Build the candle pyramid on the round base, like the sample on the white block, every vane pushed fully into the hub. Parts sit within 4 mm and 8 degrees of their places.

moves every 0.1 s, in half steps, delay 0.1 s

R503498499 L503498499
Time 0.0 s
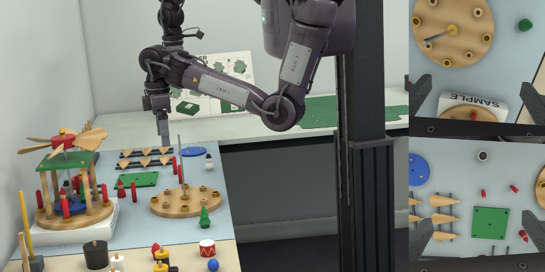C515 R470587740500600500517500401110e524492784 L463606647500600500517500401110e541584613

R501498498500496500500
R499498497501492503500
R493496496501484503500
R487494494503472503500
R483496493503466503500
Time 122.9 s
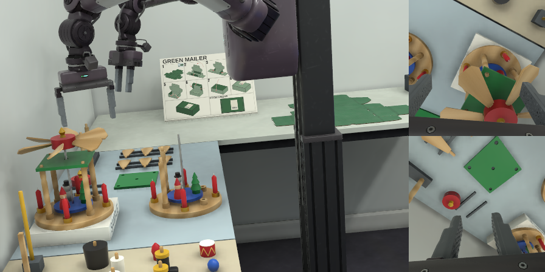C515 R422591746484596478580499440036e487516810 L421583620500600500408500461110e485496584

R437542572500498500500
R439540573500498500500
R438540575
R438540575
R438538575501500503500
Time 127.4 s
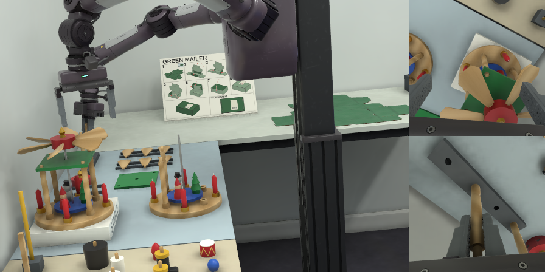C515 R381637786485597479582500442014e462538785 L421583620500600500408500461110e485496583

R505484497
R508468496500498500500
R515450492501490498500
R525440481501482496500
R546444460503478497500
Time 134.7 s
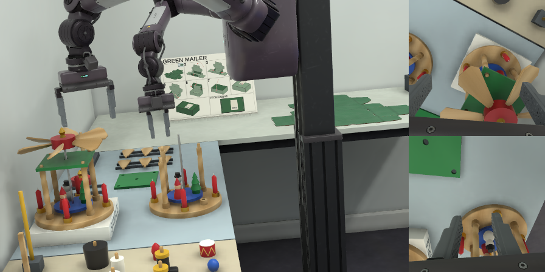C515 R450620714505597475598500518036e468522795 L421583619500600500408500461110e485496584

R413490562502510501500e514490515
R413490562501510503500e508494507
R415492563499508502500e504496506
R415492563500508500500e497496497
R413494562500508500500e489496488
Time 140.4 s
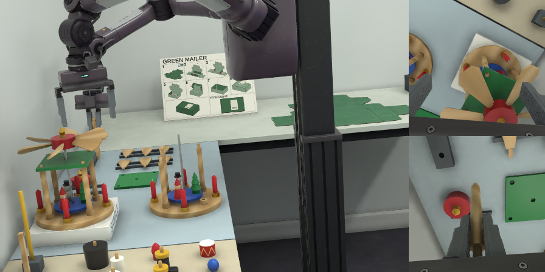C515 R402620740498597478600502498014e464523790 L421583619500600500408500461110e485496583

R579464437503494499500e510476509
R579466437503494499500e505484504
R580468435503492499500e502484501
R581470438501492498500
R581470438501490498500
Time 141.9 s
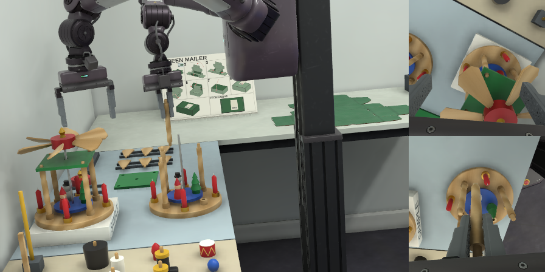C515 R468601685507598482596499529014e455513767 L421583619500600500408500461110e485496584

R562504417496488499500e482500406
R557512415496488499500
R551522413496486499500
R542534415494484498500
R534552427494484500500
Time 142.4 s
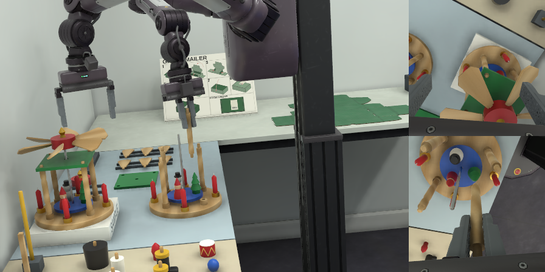C515 R482606660511598481591498542014e452516740 L421583619500600500408500461110e485496584

R529568442494484500500
R520578462494486500500e504544455
R510580482494488500500
R504562495496492501500
R501538503
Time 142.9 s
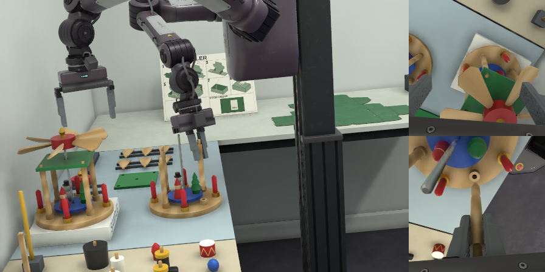C515 R487626650514597478585500553014e453528728 L421583619500600500408500461110e485496584

R501516504
hold
hold
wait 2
R499500502
R499500504
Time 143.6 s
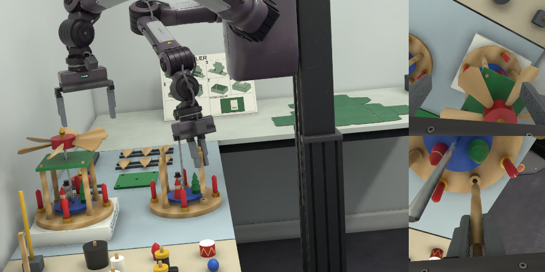C515 R487628650513597478585500553014e453529728 L421583619500600500408500461110e485496584

hold
R501498503
hold
hold
R501504503
R501510503
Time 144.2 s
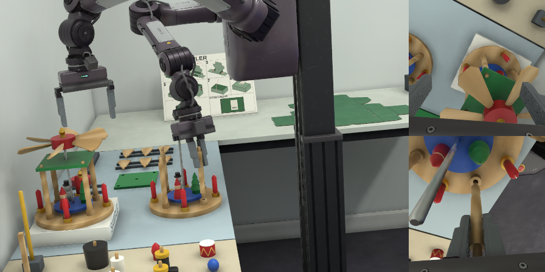C515 R486628650513597478585500553014e453530728 L421583619500600500408500461110e485496584

R501514503
R501516503
R501516503
R501514503
hold
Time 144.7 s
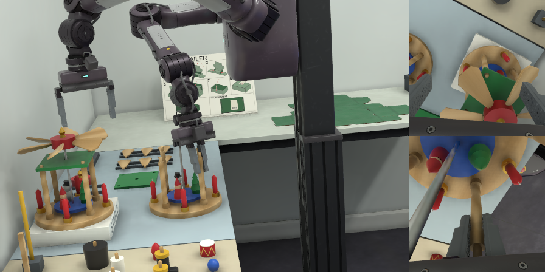C515 R486633651514597478585500553014e453532728 L421583619500600500408500461110e485496584

R502500501500500500500
hold
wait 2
R503498503500500500522
hold
hold
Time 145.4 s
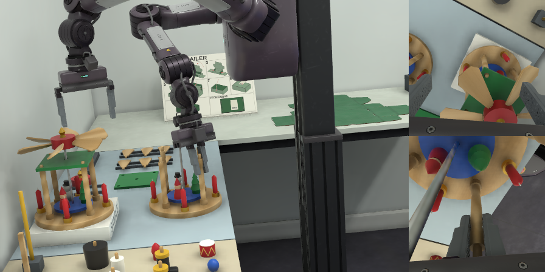C515 R486633651514597478585500553014e453533728 L421583619500600500408500461110e485496584

hold
hold
hold
R501498503
R499488504
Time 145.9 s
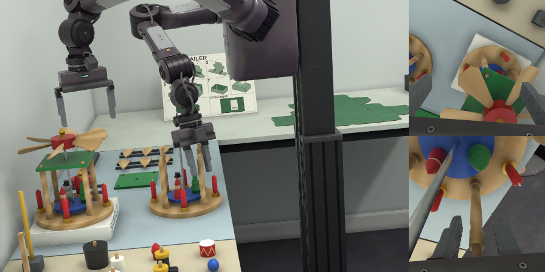C515 R486633651514597478585500553036e453533728 L421583619500600500408500461110e485496584

R498472508
R496452513e494466517 Le495502503
R489434520502502501500e493454527
R485418527504504501500e495448534
R483410534504506501500e496444545
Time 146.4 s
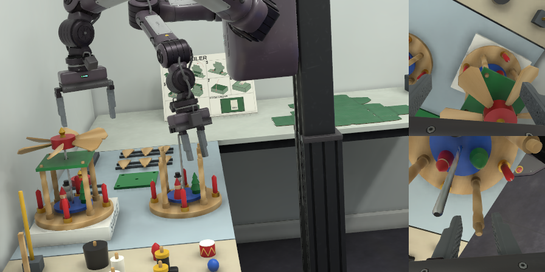C515 R484618655513597479586500551036e452523734 L421583619500600500408500461110e485496584

R475412545504506501500e499446556
R470418553506508500500e504448560
R465432564506510500500e508456566
R458450573506510502500 L503498505500500500460
R452478579508510502500 L503498518500502500460
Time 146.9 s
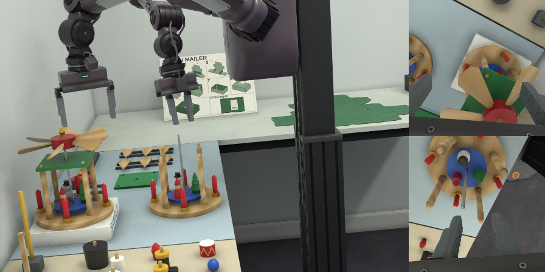C515 R474598670510598483590499544036e453509753 L421583619500600500408500461110e485496584

R450502585508510502500 L505500535499506502460
R450524585508510502500 L510502562499512502500
R452540583508510502500 L512504586499516502500
R454552578508510502500e510516547 L512506599499520504500e464490547
R455558576508510502504e510518541 L513508605499522504500e461488555
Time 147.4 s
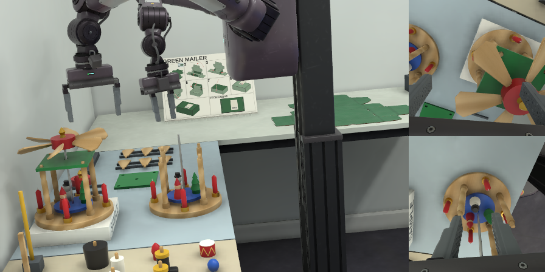C515 R460606693507599489594497535036e456512770 L423584638498600500404498473103e479495591

R455558574506510502500e510524541 L514508605499518502460e460494561
R456558572505510504500 L514510605499516502460
R456558572507510504500 L513516603499514502466
R457558574508512502500 L512522600499512502500
R458558573506512502500 L510538594500512500500
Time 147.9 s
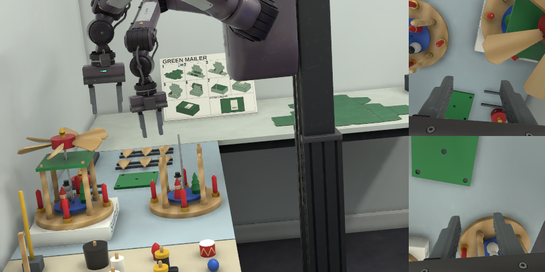C515 R447622714504600494597497525040e459519781 L426589667496600498401496487043e468495608

R456558572506514502500e508522520 L508554587500510500500e461526576
R454556571506516502500 L505570575500506500500e464536572
R454554571506516502500 L503578564501506498500e466548567
R454552571504516501500e510536520 L501584555e470558560
R455550569503514503500e514546523 L499588550502504501500e477558558
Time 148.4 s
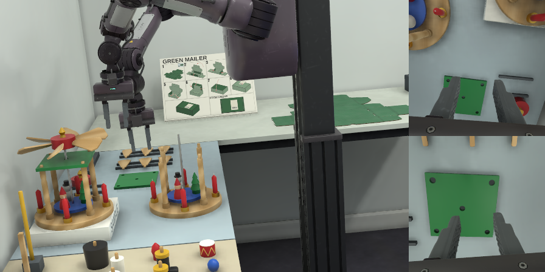C515 R434639734503600498599497510040e462526788 L427609688498600498400497494040e458506628

R458548564503514505500e510538516 L499592544502504501500e482562557
R463544555503514505500e506534508 L499594542e485566558
R479536531501510503500e505534504 L500594538503502499500
R495526509501504503500e501526498 L499594535503504499500
R501512498e497516495 L499590529501506498500e501588549
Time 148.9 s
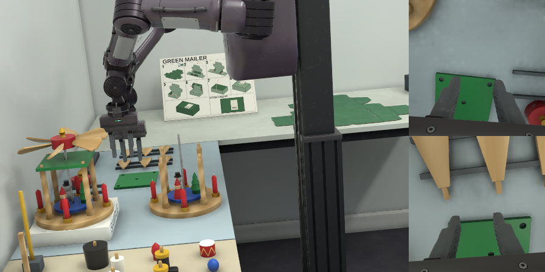C515 R425650746500600500600500500040e465535791 L426636700499600499400499497040e455524644

L501582521e507588536
L503562511502502501500e508566520
L501540503502502501500e507542511
L501516496
L503502497
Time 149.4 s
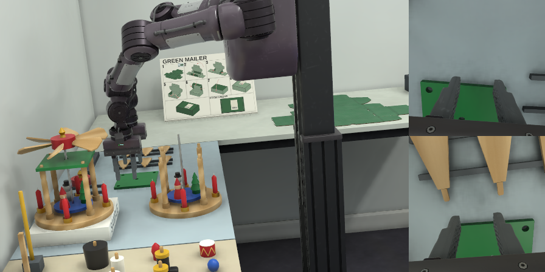C515 R426651746500600500600500501040e465536791 L426651703500600500400500500040e456539649

hold
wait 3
R503498497 L503498497
R504498495 L504496495
hold
hold
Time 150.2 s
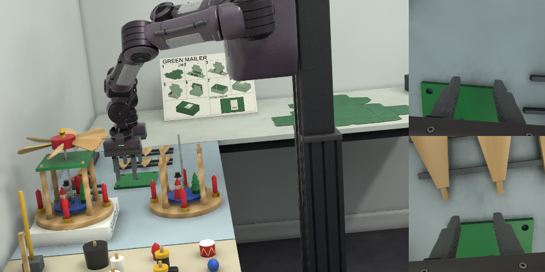C515 R426651746500600500600500501040e465536790 L426650703500600500400500500040e456539648

hold
R501508496500502500500 L503510503
R502520494 L503522505
R502528492 L501528504
R502530494 L501530504e512540516
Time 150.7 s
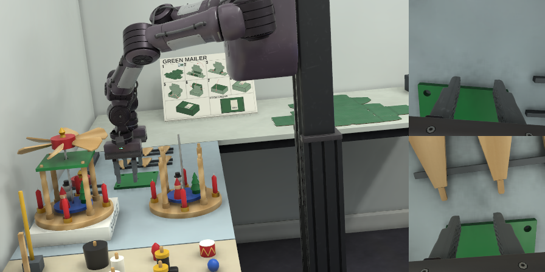C515 R426655745500600500600500500040e464538789 L426655704500600500400500500040e457542651

R502526494 L501526503
R503518497 L503520499
R502508494 L502510501
R502502492 L504502506e507514511
R501498490 L502498507e507516511
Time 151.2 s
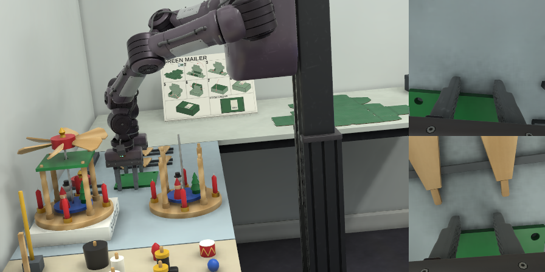C515 R426659744500600500600500500040e463541786 L426660705500600500400500500040e459548653

R501496490 L502498507e507514511
R502496488 L504498508
R502498486 L503498509
hold
hold
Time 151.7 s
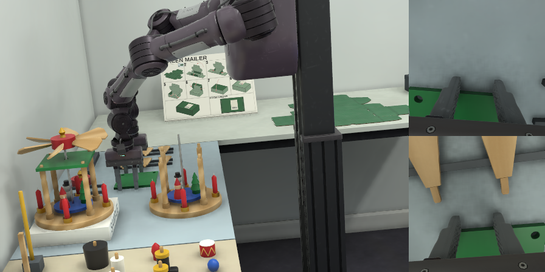C515 R426659743500600502600500500040e462541786 L426660705500600498400500500040e460550654

R502484486 L503484509
R503466484 L504466508
R507440477 L510440503
R515418471 L516418495
R524410457e503454511 L527410481
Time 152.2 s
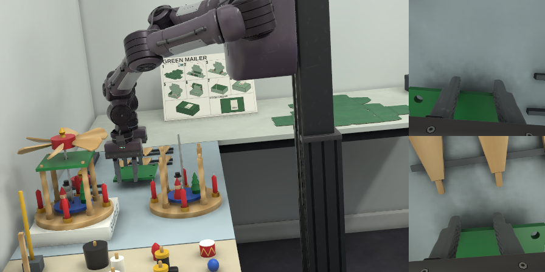C515 R427648742500600502600500499040e464536789 L427648704500600498400500500040e456542647

R532410445 L535410469
R539416437 L541416463e491448430
R540420433 L543420457e498448428
R544424430 L546422456e502450427
R544424428496498501500 L546424454e509438433
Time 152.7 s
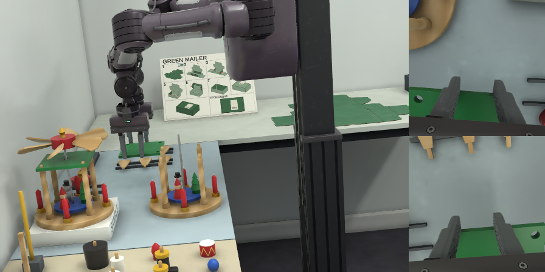C515 R437626728500600502600500499040e463525788 L437626690499600498400499500040e455528626

R544426428 L549426453504498499500e515434440
R545428426494498500500e486452464 L549426451e523430442
R545428424494498500500e486428451 L549428451503498499500e528438440
R548432423e487434448 L552432449e535440438
R550440417494498500500e490440440 L554440442e544442434
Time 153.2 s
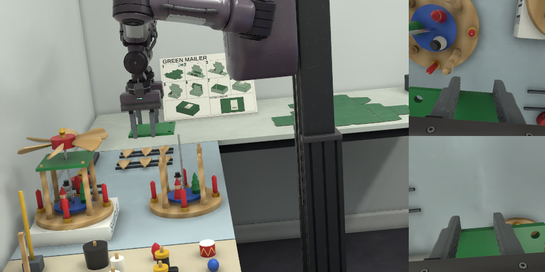C515 R449608712500600501600500501040e459511778 L449608674499600497400499498040e461509609

R552450412494498500500e487454435 L556450438505498497500e549460425
R552468410496498501500e483478427 L557468434e551484420
R553486406 L556488432
R550502409 L553504433
R546512416496498499500 L548514442
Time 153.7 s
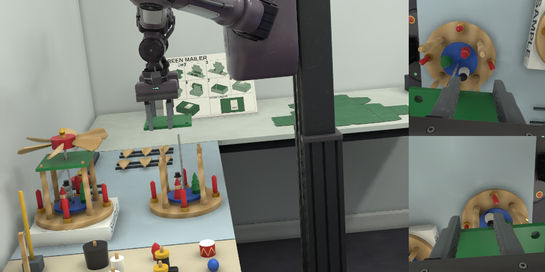C515 R463602690500600502600500502040e455505757 L464601652500600498400500497040e476505587

R532514439 L536516465504498499500
R519510462 L521512488
R509504480 L509506505504500499500
hold
hold
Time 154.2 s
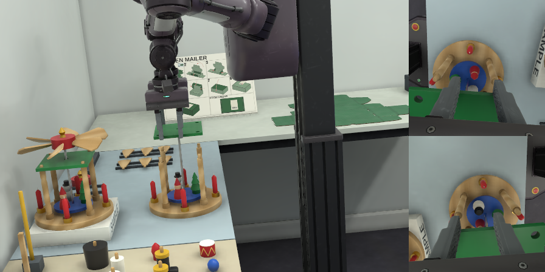C515 R467605683501600502600499503040e453508748 L468605645500600498400500496040e481508580

hold
hold
hold
hold
L501498515
R501502492495502503500 L501504517
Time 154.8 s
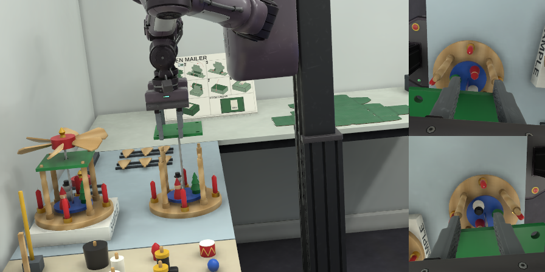C515 R467605683501600502600499503040e453508748 L469605645500600498400500496040e481508580

R501508492 L499512516506502500500
R499516489 L500518515
R502524488 L502524513
R501530490e496516492 L502532513e489512507
R501534490e497516491 L501536515
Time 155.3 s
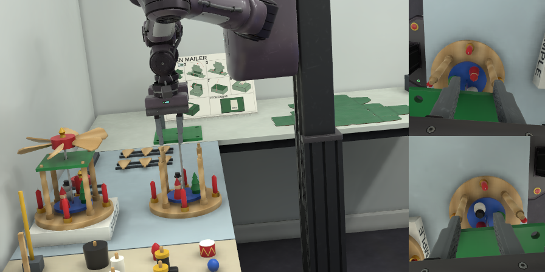C515 R467610683500600503600500503040e453511747 L468610645500600498400500497040e479511581

R501532490 L501532515
R502528488 L502526513
R502520488 L504518514
R504512489 L504514514
R501510490 L504512514
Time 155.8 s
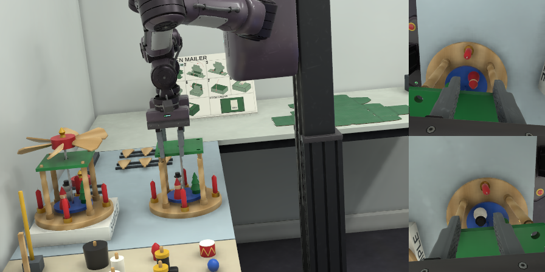C515 R467618683500600503600500503040e452515745 L468618645500600498400500497040e477515582

R501510490 L502512513
R501510490 L502510513
R501508490 L502508513
R501504490
hold
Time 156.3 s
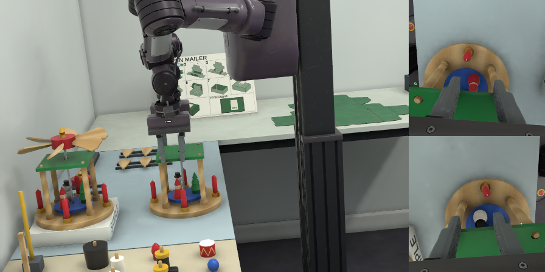C515 R467622683500600502600500503040e451517744 L468622645500600498400500497040e476517583

hold
hold
R502496494 L503498509
R503496499 L503498505e511514485
R501496504 L503498499e514518482
R501496511 L503496490e519514479
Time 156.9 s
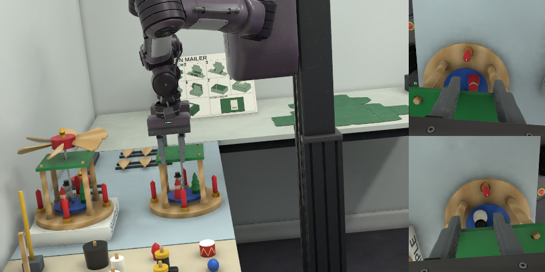C515 R467622683500600501600500503040e451517746 L468622645500600500400500498040e478519581

R498494518 L503486484e524502478
R491490522498500499500 L500474479
R465498531494502498500 L486452466
R438508541492502499500 L470434455503500499500
R423514549494500500500 L456426454e553468473
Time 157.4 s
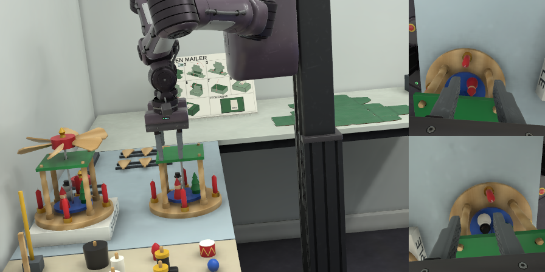C515 R461621689500600498600500502040e452516757 L466614638500600501400500497040e489516572

R417516549494500498540e510500554 L445424457500500500500e536466486
R415516550494502498540e510502547 L440424458e522468497
R415516550494502500540e509506543 L439422460497500501500e513458504
R416516551491502501540e509510537 L443422463e506454513
R417516549489502501540e509512532 L452428466496500501500e501454517
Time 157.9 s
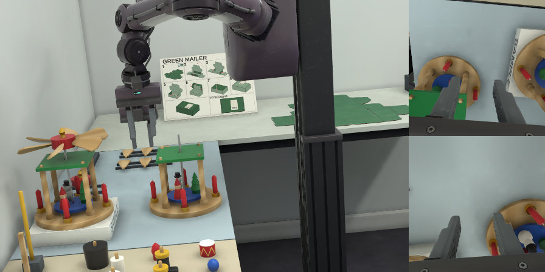C515 R437626703502600492600499501048e455517770 L449593625500600502400500498040e497506571

R418516547487504502529 L466446474e499460516
R416518546483506501500 L480466485e498470514
R416522546485506501500 L492482493e497482510
R414522544491506503500e497534501
R416526545495504503500e493546489 L502500501
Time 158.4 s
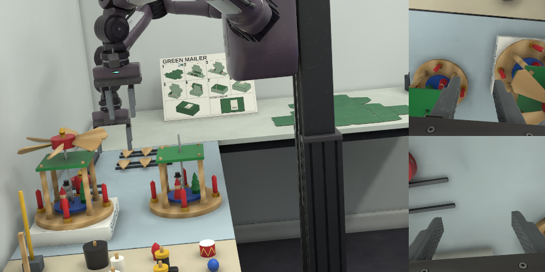C515 R413632716500598479600499497085e457523777 L442582620500600500400500498040e498499573

R416526545496504501500e485540474
R416526545497504501500
R419524543497504501500
R434518536497506503500
R452516526497506503500
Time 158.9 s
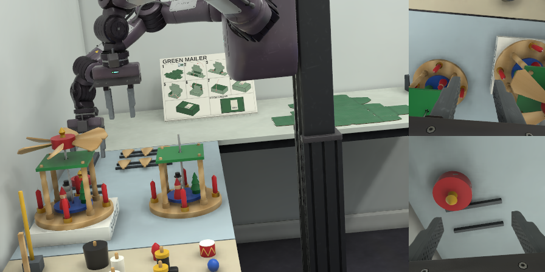C515 R389639728499597475600499493085e453534767 L442582620500600500400500498040e498499573

R475518513e495540465
R494520500
R503512497
hold
R504498501
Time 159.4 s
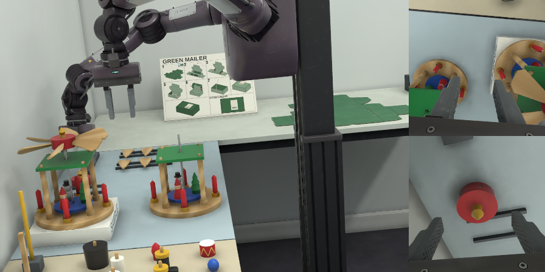C515 R384644729498597474600500491085e453539763 L442582620500600500400500498040e498499573

hold
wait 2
R503498503 L503498503
R504498506 L503500505
hold
hold
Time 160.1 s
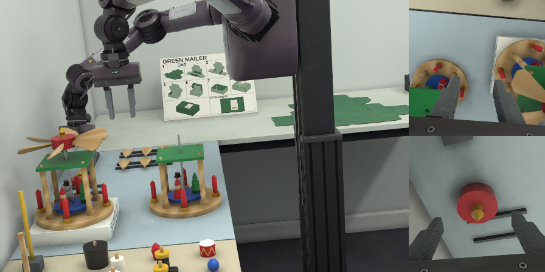C515 R384644730498597474600500491085e453539763 L442582621500600500400500498040e497499573

hold
hold
R503510497
R504524493
R503536490 L502498501
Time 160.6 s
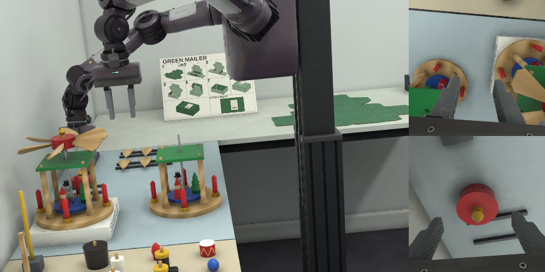C515 R384646729498597474600500491085e453541761 L442582621500600500400500498040e497499573

R504544489
R504542489
R502532492
R502522494
R505516497
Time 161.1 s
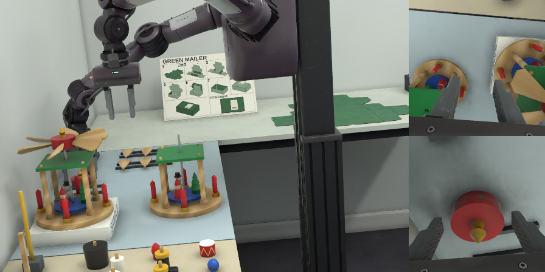C515 R384657726498597474600500491085e454551752 L442582621500600500400500498040e497499573

R506508500
hold
hold
R506498502500500500468
hold
hold
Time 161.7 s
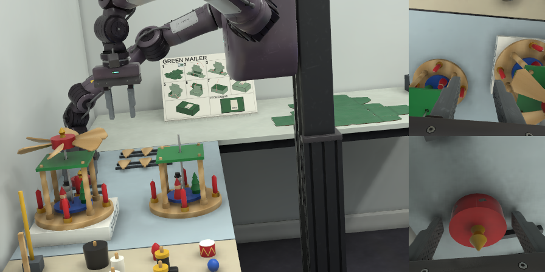C515 R384658726498597474600500491085e454552751 L442582621500600500400500498040e497499573

hold
hold
hold
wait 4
R508496502
hold
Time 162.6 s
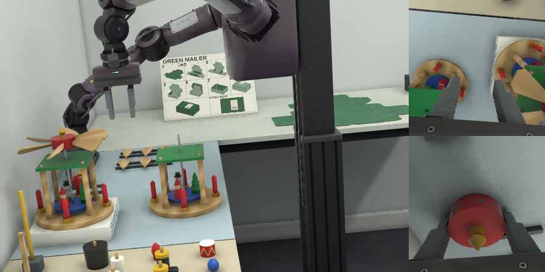C515 R384658726498597474600500491063e454552751 L442582621500600500400500498040e497499573

hold
hold
R506482500
R509466499500498500500
R517444493500494500500
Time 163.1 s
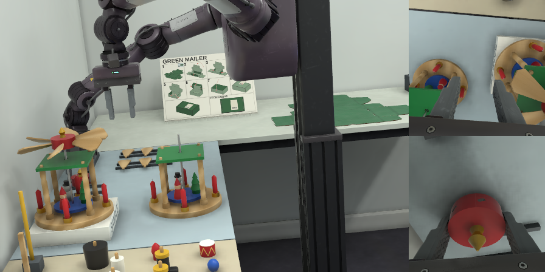C515 R384655726498597474600500492063e453548755 L442582621500600500400500498040e497499573

R531428481500490500500
R546422467500488500500
R559430454500490500500e502446540
R566440446498490499500e507452530
R569446442498490499500
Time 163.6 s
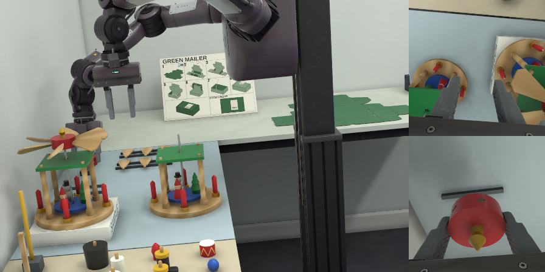C515 R397636715499597474600501501063e454532769 L442582621500600500400500498040e497499573

R571450441500492500500
R571454441500492500500
R571454441498492499500
R571454441500492500500
R571456441501492498500e495478482
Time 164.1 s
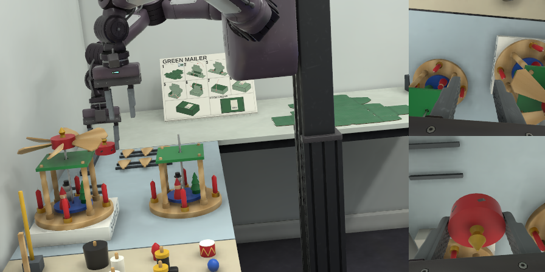C515 R416623698501597474600502509063e455525773 L442582621500600500400500498040e497499573

R570456439501490498500e493478475
R572460439500490500500e493484475
R574460440500490500500e493484475
R575464442500490500500e492488466
R575466442500492500500e492488460
